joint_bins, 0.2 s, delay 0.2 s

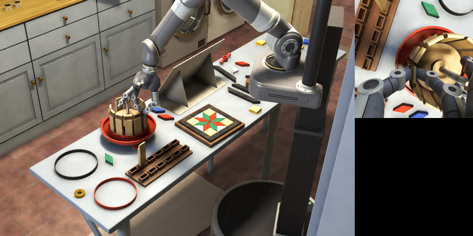R joints -28 43 -19 108 43 36 -31, 599 183 945, 12 24 -96, 98 -15 8, 2, tips 0 -14 175, 30 95 176, 0 11 178, -30 94 177. Torso joints 876. Base. Camera -11 1821 2147, 22 -78 -58, -96 -27 1

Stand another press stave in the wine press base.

126 123 125 129 123 132 131 14 128 126 128 128 128 128 128 131 128 128 128 128 128 128 128 128
